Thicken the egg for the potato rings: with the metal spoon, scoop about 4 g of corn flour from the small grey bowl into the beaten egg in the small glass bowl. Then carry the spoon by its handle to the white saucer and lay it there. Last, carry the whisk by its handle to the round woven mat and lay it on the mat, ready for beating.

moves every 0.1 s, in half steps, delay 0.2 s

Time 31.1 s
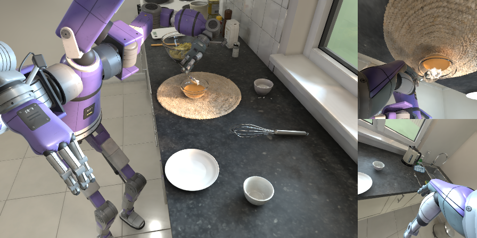C539 R445593333500600500581500441096t515488623i521606624m504606625r487607622e368591333 L507631505459499409549415479000t520435613i524427626m506431626r490460566e467595560

L505500502491484532500
L505502502491482532500
L504502500492480529500
L503502501493482526500
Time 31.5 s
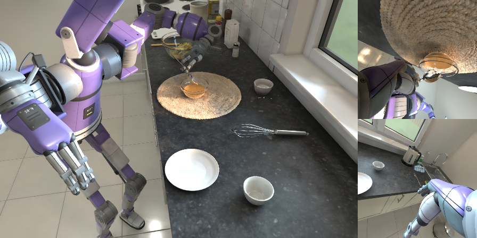C539 R445593333500600500581500441096t515488623i521606624m504606625r487607622e368591333 L509630505473484405570429492000t520435613i524428626m506431626r490460566e469595559

L501500502494486522500
L502500499496490517500
L502500499498492512500
L500502500499496507500
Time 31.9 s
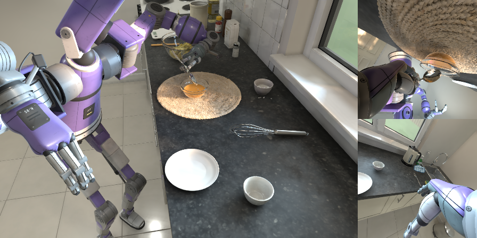C539 R445593333500600500581500441096t515488623i521606624m504606625r487607622e368591333 L510630505488476404582443504000t520435613i524428626m506431626r490460566e469594559

L500500500499498503500
hold
hold
L498498501503506492500
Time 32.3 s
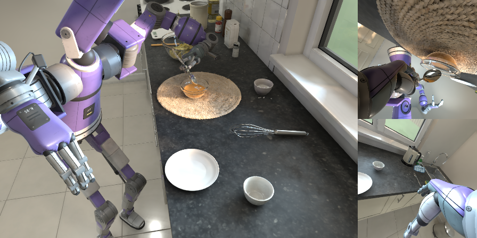C539 R445593333500600500581500441096t515488623i521606624m504606625r487607622e368591333 L510630505492475404584446507000t520435613i524428626m506431626r490460566e469594559

L496494500506510483500
L496492500507514474500
L496490500507518469500
L496490500509520468500e493506503
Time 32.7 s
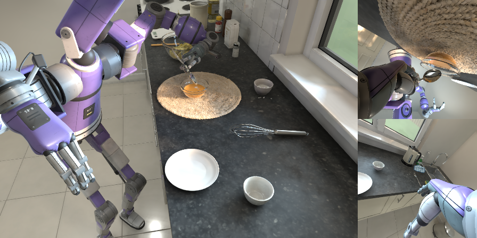C539 R445593333500600500581500441096t515488623i521606624m504606625r487607622e368591333 L509630505486478403580440502000t520435613i524428626m506431626r490460566e468594559

L496490500509518468500
L495488498509518468500
L495488498509518468500
L494488491509518468500
